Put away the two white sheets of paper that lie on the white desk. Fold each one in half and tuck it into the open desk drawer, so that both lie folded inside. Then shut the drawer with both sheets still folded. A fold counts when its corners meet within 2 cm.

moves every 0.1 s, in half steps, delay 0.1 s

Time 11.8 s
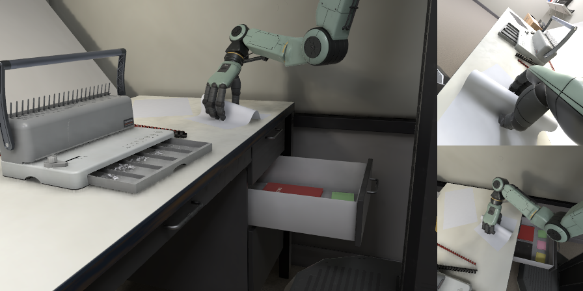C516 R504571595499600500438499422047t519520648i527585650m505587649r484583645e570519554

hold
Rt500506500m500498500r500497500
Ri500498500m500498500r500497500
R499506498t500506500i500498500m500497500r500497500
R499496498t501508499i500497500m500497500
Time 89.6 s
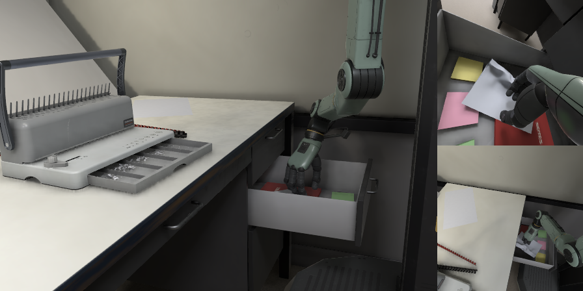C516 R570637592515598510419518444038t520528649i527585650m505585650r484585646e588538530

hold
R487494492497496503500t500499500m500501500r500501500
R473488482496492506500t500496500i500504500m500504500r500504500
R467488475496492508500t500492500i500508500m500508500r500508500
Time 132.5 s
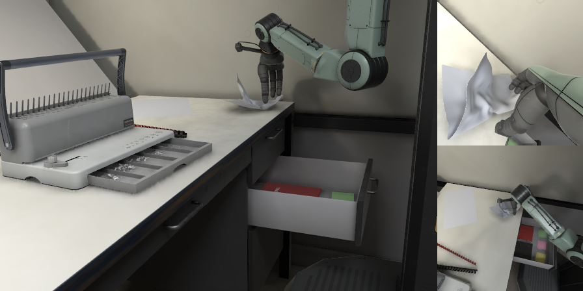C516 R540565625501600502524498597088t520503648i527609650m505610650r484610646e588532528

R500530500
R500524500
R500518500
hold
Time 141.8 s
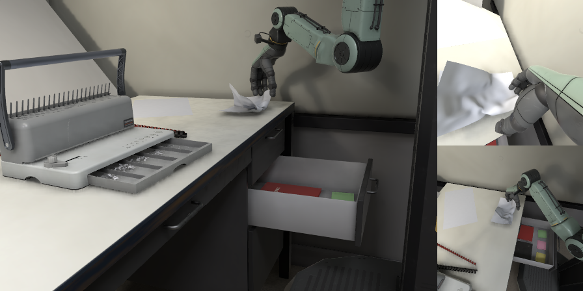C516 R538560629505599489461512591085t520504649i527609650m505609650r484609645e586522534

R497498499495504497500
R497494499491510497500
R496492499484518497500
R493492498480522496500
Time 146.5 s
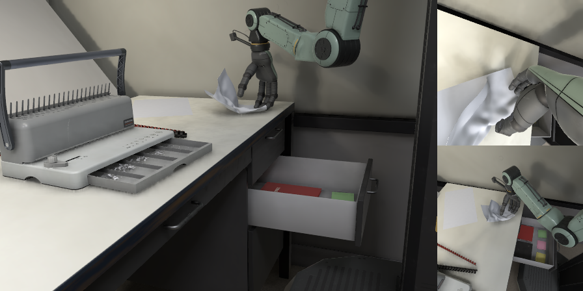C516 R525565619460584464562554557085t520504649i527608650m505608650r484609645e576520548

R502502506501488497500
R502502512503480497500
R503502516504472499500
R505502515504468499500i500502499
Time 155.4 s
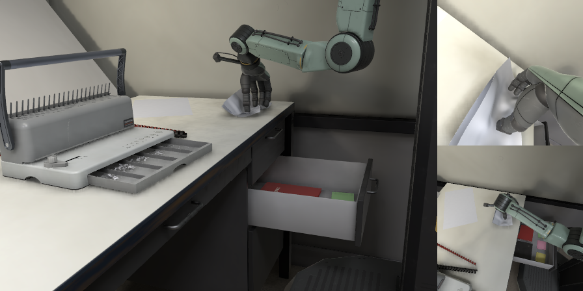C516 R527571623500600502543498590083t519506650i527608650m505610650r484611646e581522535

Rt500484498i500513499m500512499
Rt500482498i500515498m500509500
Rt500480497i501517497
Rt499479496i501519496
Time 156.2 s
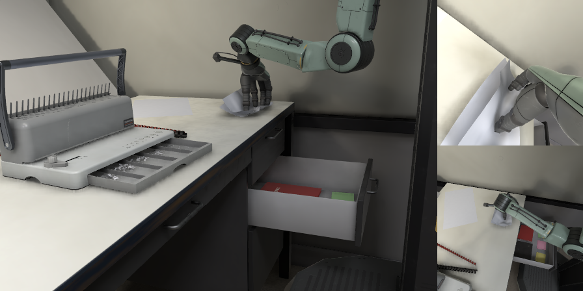C516 R527571623500600502543498590092t520504651i527608652m505622650r484616645e581522535

hold
R502504499t499498499i500504499m500498500r500499500
Rr500498500
Rt499496499i500504499
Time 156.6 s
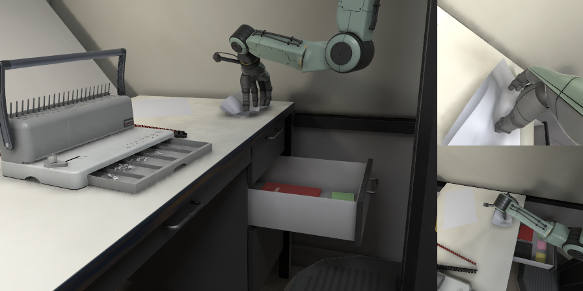C516 R527571622500600502543498590091t520504650i527608651m505620650r484614645e581522535

Rt499495499r500498500
Rm500498500r500498500
hold
Rr500498500
R499498498t499499499i500502499m500498500
R499490498t499502500i500501500m500497501
R500478500r500499500
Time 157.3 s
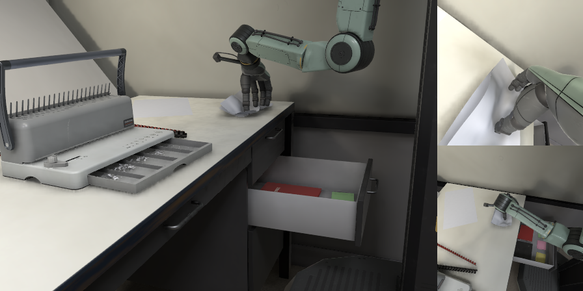C516 R527571622500600502543498590090t520504650i527608650m505618650r484611645e581522535

R500468500t500503500i500498500m500497500r500498500
R500462500
R500454500m500498500
R502450499500494500500t500495499i500504500m500498500r500502500
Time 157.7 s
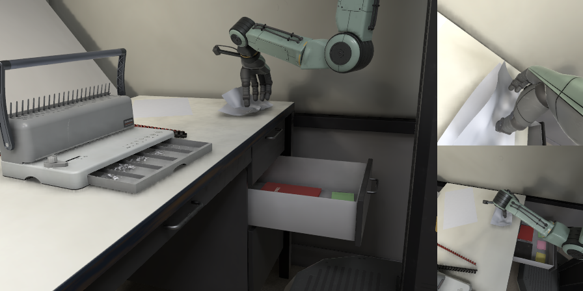C516 R527563622500600502543498590085t520507650i527607650m505614650r484609645e580522536

R504450501499486498500t500494499i500504500m500499500
R506452500497480499500t500496499m500497500
R506456500498474501500
R506466500498474501500
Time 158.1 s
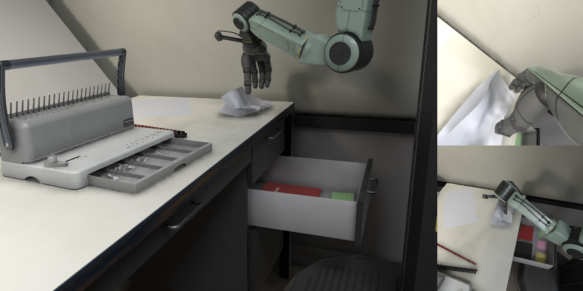C516 R528552622500600501532499595090t520502649i527610650m505612650r484611645e582522535

R504476501498482501500
R504486501500490500500
hold
R500500500
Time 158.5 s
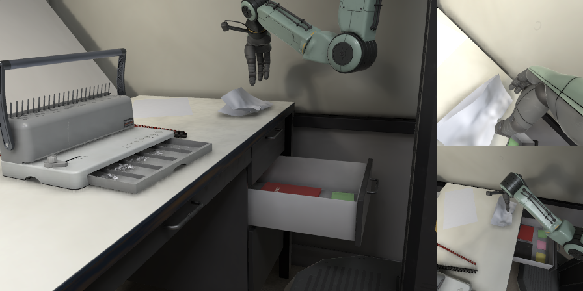C516 R529547622500600501520499598089t520502649i527610650m505611650r484611645e583522534

hold
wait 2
R483498506502500499500t500497500i500503500m500502500r500503500
R465496514506498498500t500494500i500506500m500505500r500506500
R446494522510496497500t500491500i500509500m500509500r500509500
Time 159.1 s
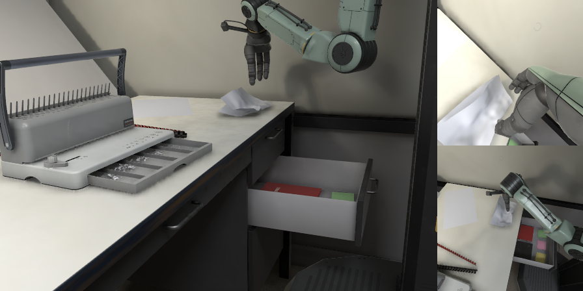C516 R526547623500600502520498598092t519501649i527612650m505612650r484613645e581522536

R432494529514496498500t500490500i500508500m500511500r500510500
R416492534516496497500t500491499i500506500m500510500r500509500
R406492535518496496500i500505499
R402496536515494495500
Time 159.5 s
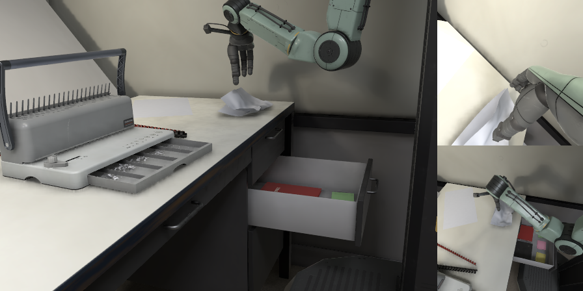C516 R510545630503599512517487598115t519488648i527622650m505624650r484625645e569519543

R401500539513492496500r500501500
R401502539510492499500
R403502538506492500500
R403504538502490499500
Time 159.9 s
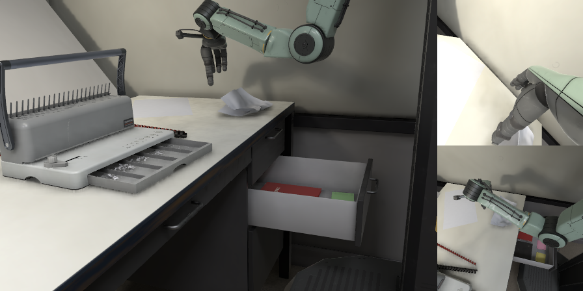C516 R488546639506598521511478597115t519487648i527625649m505626650r484626645e554514552

R401504539498488501500
R401502537497488503500
R402500534493488504500
R401496532489488506500
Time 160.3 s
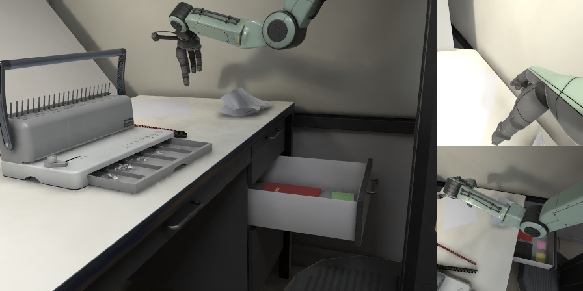C516 R466547647505598520503480598115t519487648i527625649m505626650r484626645e537503561

R406492529489488506500
R423492521489488506500
R446494514489490506500
R473496507493494504500
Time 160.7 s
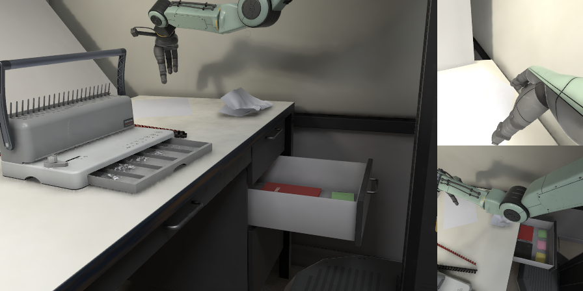C516 R447545652501599511495489599115t519487648i527625649m505626650r484626645e524489570

hold
hold
hold
hold
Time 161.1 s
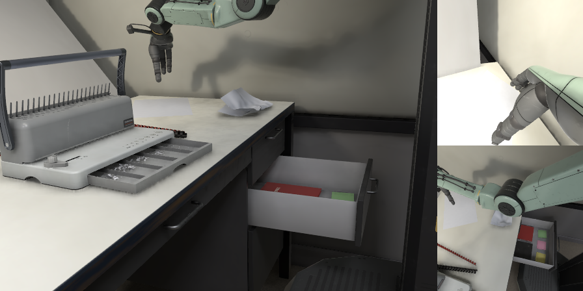C516 R445545653500600509493491599115t519487648i527625649m505626650r484626645e524488571

R501506502
R500518500e498516501
R500532500e498532501
R500542500e498540501
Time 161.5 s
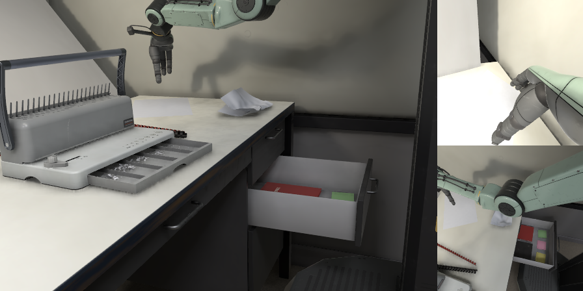C516 R445548653499600509493491599115t519487648i527625649m505626650r484626645e524491571

R498538501e498538501
R500526500e500534500
hold
hold
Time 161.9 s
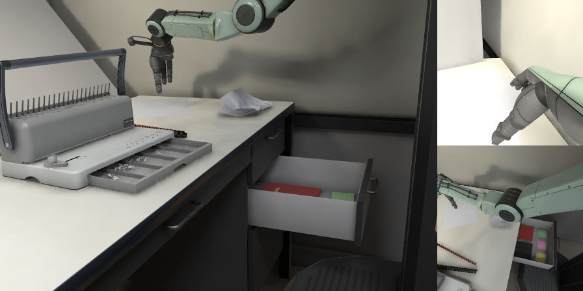C516 R445555653499600509493491599115t519487648i527625649m505626650r484626645e524498571

R500500500
hold
hold
R501522508496500499500
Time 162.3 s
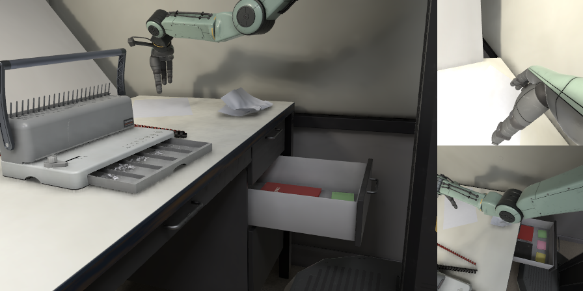C516 R445555653499600509493491599115t519487648i527625649m505626650r484626645e524498571

R499544515491498499500
R497552518492496501500
R497548518492496501500
R498540513
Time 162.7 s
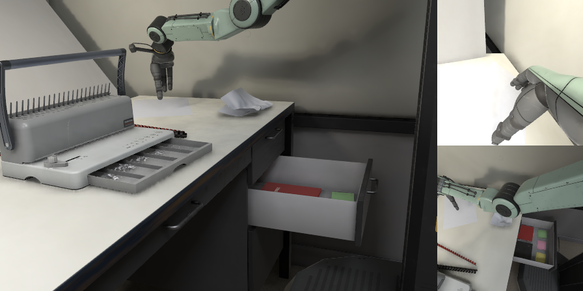C516 R445565656500600504491496600115t519487648i527625649m505626650r484626645e520490577

R498526507498498501500t500504501
R501520502t500508501i500496501m500496500r500496500
R500518500t500510501i500493501m500493500r500493500
R498514501t500511500i500490500m500490499r500490500
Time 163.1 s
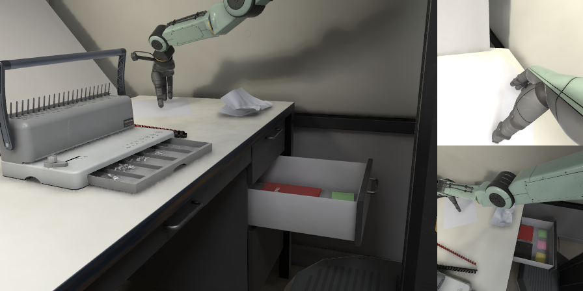C516 R445571657500600502490498599111t520493649i527622650m505624650r484624645e517484580

Rt500511500i500490500m500489500r500489500
Rt500512500i500490500m500488500r500489500
R502504499t500512500i500490500m500489500r500489500
R502504499t500513500i500489500m500488500r500489500
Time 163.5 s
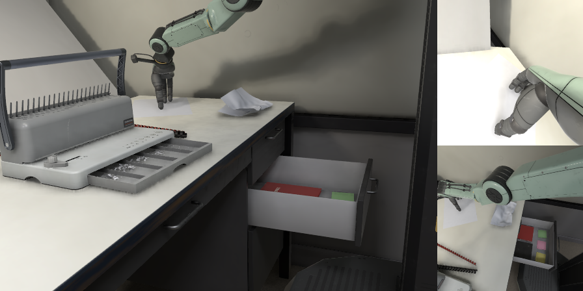C516 R444572657500600501490499599087t519504648i527609650m505611650r484610645e516482580

Rt500514500i500490500m500489500r500489500
Rt500512500i500490500m500489500r500489500
Rt501511500i500489500m500489500r500489500
Rt501501500i500499500m500499500r500495500
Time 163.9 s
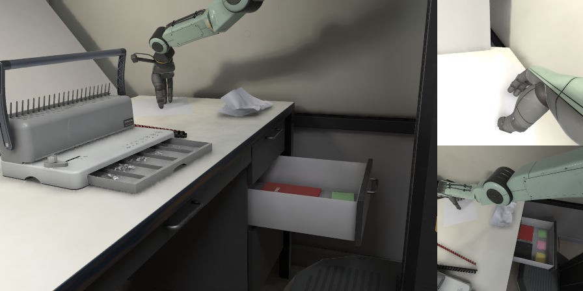C516 R444571657500600501490499599061t519516648i527596650m505596650r484597645e517483580

Rt501506500i500498500m500499500r500496500
Rt501508499i500497499m500499499r500496500
hold
Rt501507500i500496500m500497500r500497500
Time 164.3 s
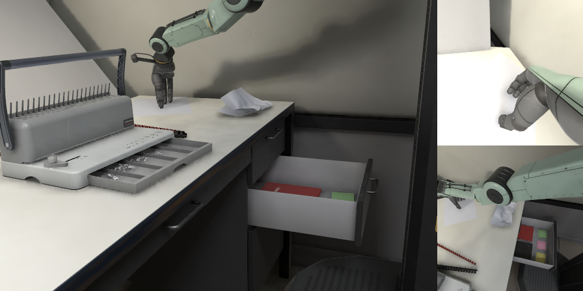C516 R444571657500600501490499599052t519521648i527591650m505593649r484590645e517483580

Rt500505500i500497500m500497500r500497500
Rt500505500
Rt500505500i500497500m500497500r500497500
Rt500497501i500501501m500499501r500503500
Rt500497501m500501501r499500500
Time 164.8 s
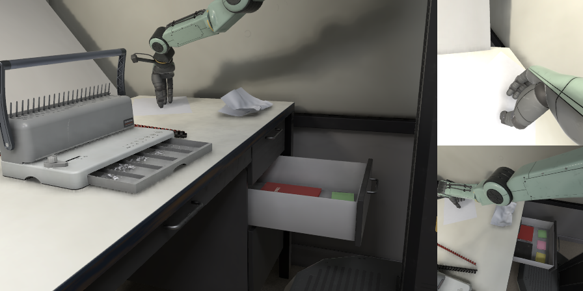C516 R444571657500600501490499599042t519527648i527587650m505589649r484586645e517483580

R502498499t500501500i501498500m500498500r500496500
R502486499t500505501i501493500m500494500r500491500
R499474498t500509500i500490500m500490500r500489500
R499470498t500511500i500489500m500489500r500495500
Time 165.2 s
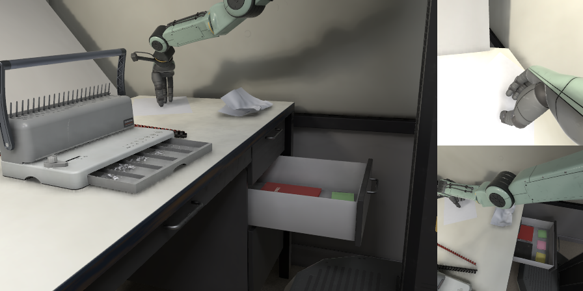C516 R444568657500600502490498599034t520530649i528582650m505584650r484580645e519487578

R502470499t500505500i500494500m500489500r500495500
R502470499502500499500t500504500i500494500m500495500r500497500
R504462499504500501500t500503500m500496500r500497500
R507446496509500501500t500504499i500496499m500499499
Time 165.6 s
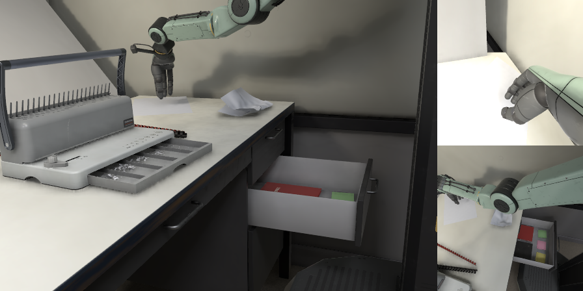C516 R445561657500600503490496599018t520537649i527574651m505574650r484575645e522493576

R510436492511500501500t500501500i500499500m500499500
R512432492513500500500t500501500
R512432492513500502500i500501500
R510432492513500502500
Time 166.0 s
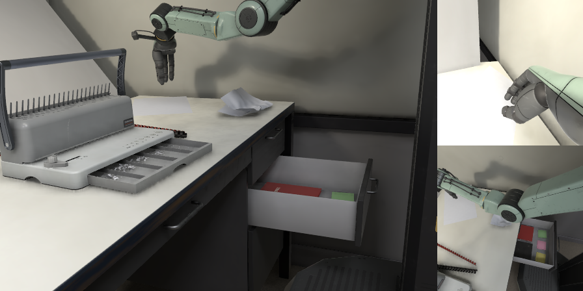C516 R447546656498599513490487599015t520539649i527573650m505574650r484574645e527501571

R510432492515500499500
R510430492515500499500
R510440492513500500500
R509450495510500499500
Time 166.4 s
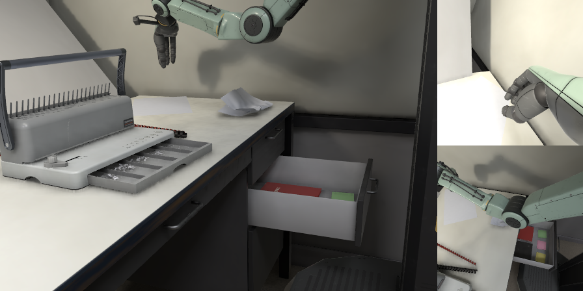C516 R450531655497597524490476597015t520539649i527573650m505574650r484574645e529504567

R505470496
R500488500502500499500
hold
hold
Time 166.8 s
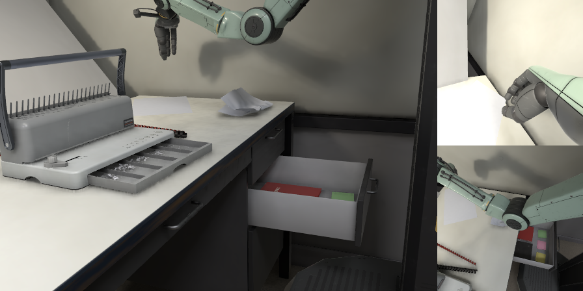C516 R450527654498596526490474596015t520539649i527573650m505574650r484574645e529504566

hold
R500504500e500506500
R500518500e500518500
R500534500e500532500
R500546500e502542499
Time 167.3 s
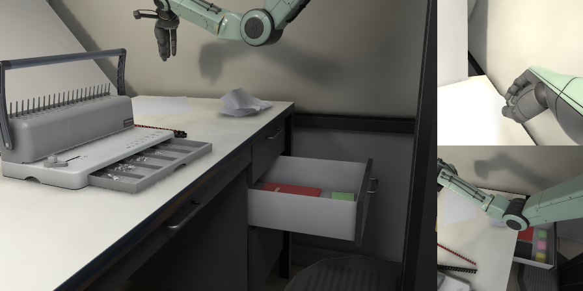C516 R450530654498596526490474596015t520539649i527573650m505574650r484574645e529508566

R500552500e501544497
R500546500e502542499
R500540500e500540500
R500536500e500540500
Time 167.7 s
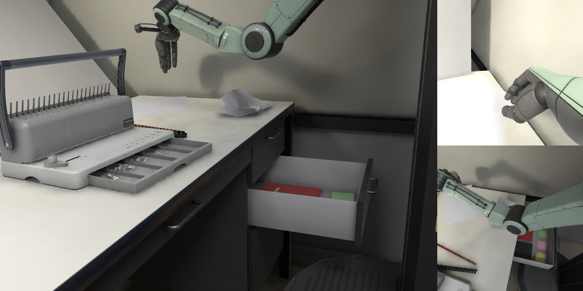C516 R450541654498596526490474596015t520539649i527573650m505574650r484574645e529518566

R500538500e500540500
R499538498e500540500
R499528498e498538501
R500512500e498522501
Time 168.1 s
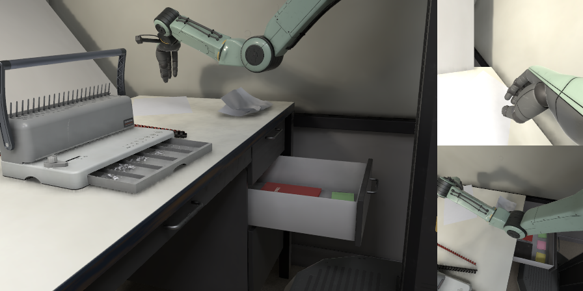C516 R450549654498596526490474596015t520539649i527573650m505574650r484574645e529527566

hold
hold
hold
hold
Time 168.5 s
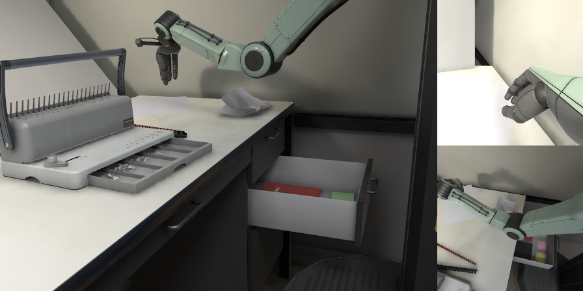C516 R450549654497596526490474596015t520539649i527573650m505574650r484574645e529527567

R495510510494500500500t500499500i500502500m500501500r500501500
R488518521489500499500t500495500i500505500m500505500r500505500
R483522526487500498500t500492500i500508500m500508500r500508500
R482524529485500499500t500489500i500510500m500510500r500510500
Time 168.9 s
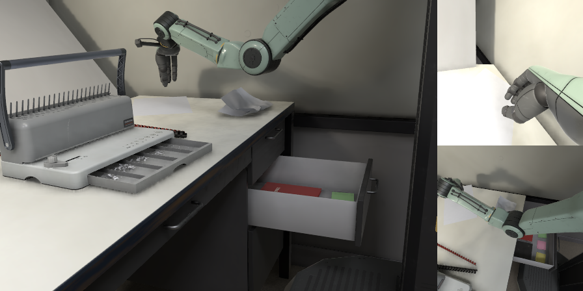C516 R448552657498598521490479597020t520536649i527576650m505576650r484577645e526522571

R483524531483500499500t500489500i500511500m500511500r500511500
R484524528485500499500t500489500i500512500m500511500r500511500
R487520525487500500500t500489500i500511500m500511500r500511500
R489516518490498501500t500488500i500511500m500511500r500511500
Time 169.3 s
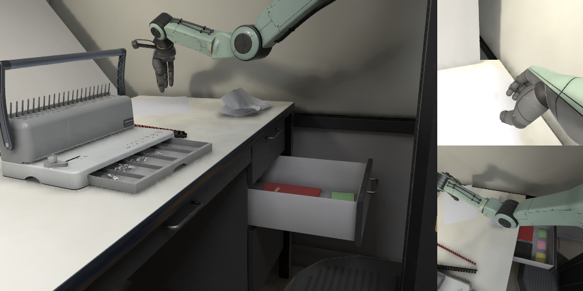C516 R445558663500600509490491599047t520523649i527590650m505590650r484590646e521512579

Rt500488500i500511500m500511500r500511500
R499500503t500488500i500511500m500511500r500511500
Rt500488500i500511500m500511500r500511500
Rt500489500i500511500m500511500r500511500
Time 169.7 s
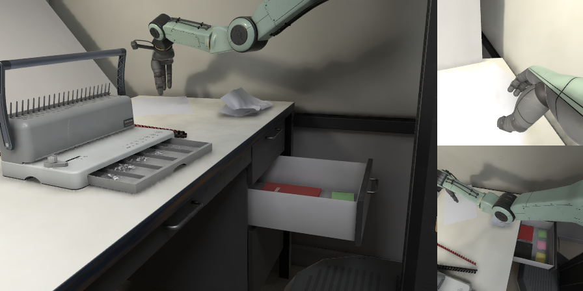C516 R444560665499600505489495599075t519509649i527604650m505604650r484604646e520510580

Rt500489500i500511500m500511500r500511500
Rt500489500i500509500m500511500r500511500
Rt500489499i500509500m500511500r500510500
Rt500491499i500506500m500510500r500509500
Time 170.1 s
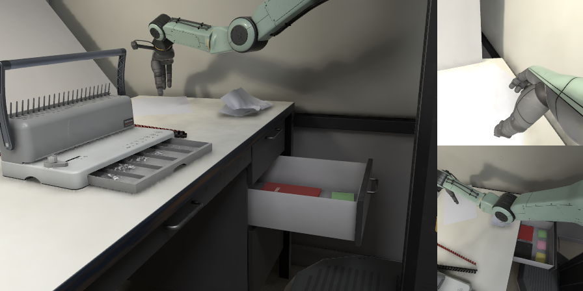C516 R444560665499600506489494599104t519494649i528617650m505618650r484618646e520510580

Ri500504500r500506500
Ri500504499
R500504500
R501518502497502499500
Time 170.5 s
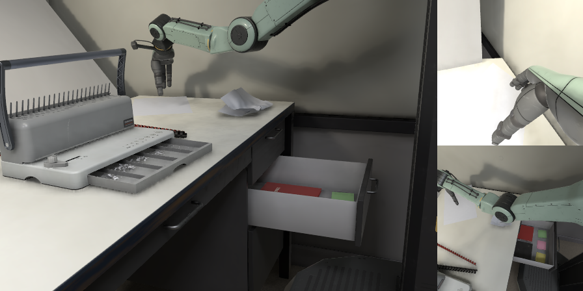C516 R444560665499600506489494599115t519488648i528624649m505625650r484626646e520510580

R499534504494500500500t500499500
R500538506494500500500
R500534506496500499500
R499526503
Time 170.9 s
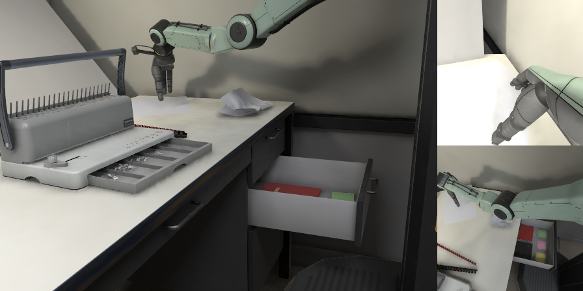C516 R444567666500600502489498599115t519487647i528625649m505626650r484626646e519507582

R500520500498500501500
R500516500
R500514500
R500510500
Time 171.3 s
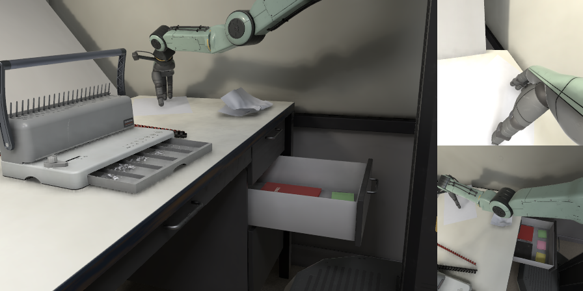C516 R444571666500600500489500599115t519487647i528625649m505626650r484626646e519505583

hold
R499504498
hold
Rt500506502i500498501m500498500r500499500
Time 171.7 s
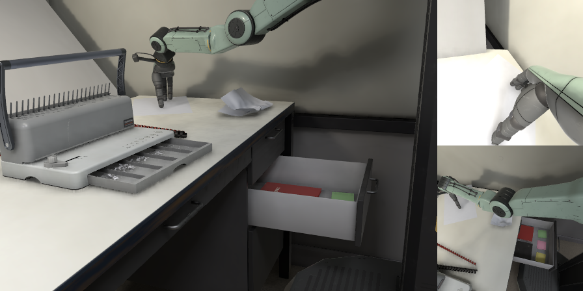C516 R443572666500600501489499599115t519487647i528625649m505626650r484626646e519506583

Rt500509502i500495501m500495500r500495500
Rt500512501i500492501m500491500r500492500
R500504500t500513500i500490500m500488500r500490500
Rt500509500i500490500m500488500r500489500
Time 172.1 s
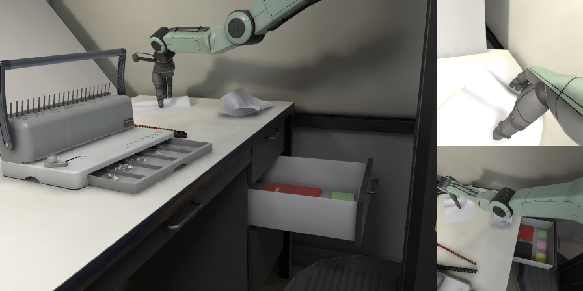C516 R443572666500600501489499599100t520498649i528616650m505619650r484618646e519505583

Rt500503499i500497499m500495500r500496500
Rt500502500i500497500m500495500r500496500
Rt500506500i500499500m500499500r500495500
Rt500511501i500496501m500497501
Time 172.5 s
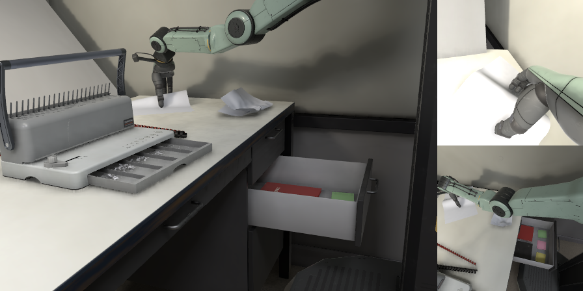C516 R443572666500600501489499599091t519502648i528611650m505613649r484611646e519505583

Rt500510501
Rt500506500m500498500r500498500
Rt500502500
Rt501500500i500500499r500498500
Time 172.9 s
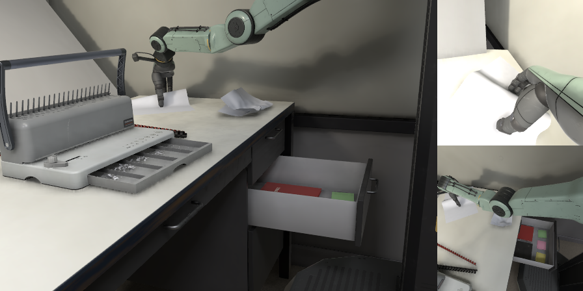C516 R443571666500600500489500599081t519509649i528608651m505611650r484607646e519505583

Rm500499500r500498500
hold
Rm500498500r500498500
Rt500501500i500499500
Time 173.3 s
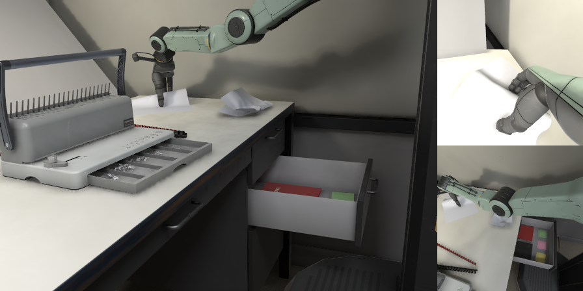C516 R443571666500600500489500599082t519508649i528608650m505610650r484605646e519505583

Rt500505500i500497500m500497500
Rt500507500i500495500m500497500
Rt500508500m500497500r500499500
Rt501508500i500496500m500497500r500498500
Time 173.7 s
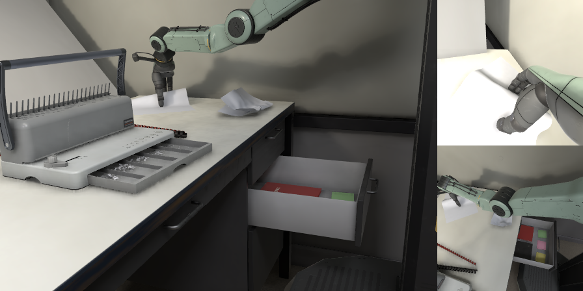C516 R443571666500600500489500599075t519512649i528604650m505607649r484604646e519505583

R502504499t501507499i500496500m500496500r500497500
Rt501507499i500496500m500496500r500496500
R500504500t500506500i500496500m500496500r500496500
Rt500505500i500495500m500496500r500495500
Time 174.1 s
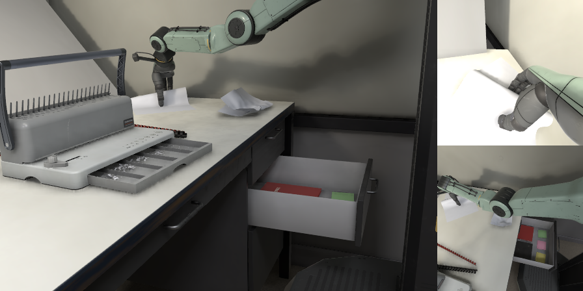C516 R443571666500600500489500599064t520519648i528600650m505603649r484600646e519505583

Rt500505500m500496500r500496500
Rt500505500i500496500m500496500r500496500
Rt500505500i500496500m500496500r500497500
R500498500t500505500i500496500r500497500
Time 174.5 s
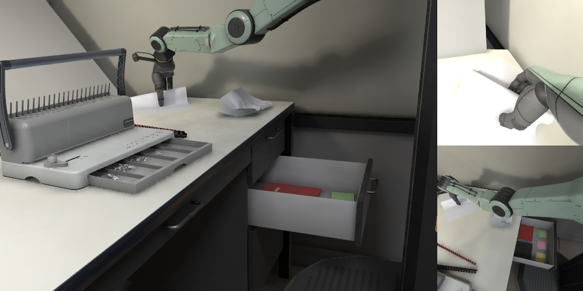C516 R443571666500600500489500599055t520522648i528596650m505598649r484595646e519505583

R502486499t500505500i500496500m500497500r500497500
R502476499t500505499i500496500m500497500r500496500
R500470500t500504499i500496500m500496500r500496500
R500468500t500504500i500496500m500496500r500496500
